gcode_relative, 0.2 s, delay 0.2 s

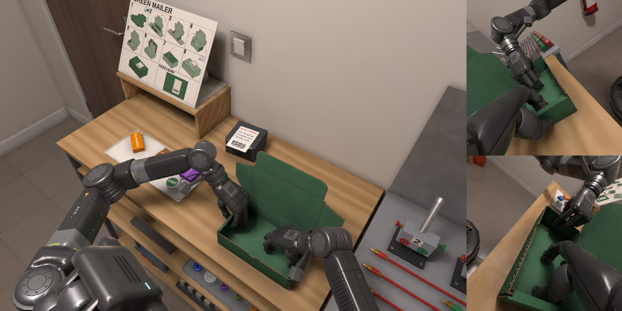R 545 -87 838, 1 0 -100, 6 100 0, 52, tips 15 13 125, 24 81 126, 7 80 125, -10 40 66, -21 39 60. L 537 78 863, -5 -7 -100, -7 100 -7, 4, tips 15 -36 123, 25 -54 125, 6 -55 124, -10 -43 57, -22 -41 51. Base. Camera 142 -248 1686, 53 44 -73, 63 -77 0

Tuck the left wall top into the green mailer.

T1 G91 G1 X-0.3 Y-0.2 Z0.2 A0.0 B0.0 C0.0 S37.2
T1 M100 (thumb) 0.1 -0.1 -1.1
T2 G91 G1 X0.0 Y1.1 Z-5.7 A0.0 B0.0 C-0.3 S0.0
T2 M100 (thumb) -0.1 3.8 1.8
T2 M100 (index) -0.2 -1.0 0.9
T2 M100 (middle) 0.6 -1.1 0.9
